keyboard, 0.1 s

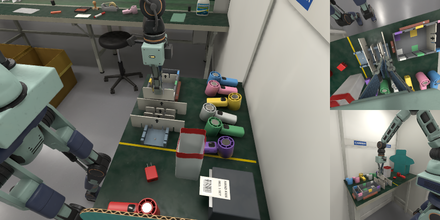R -28 427 538, 3 100 -1, 16 1 99, 2. Base. Camera 1362, -1 71 71, 100 1 0

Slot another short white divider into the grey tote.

> d2 w23 x2
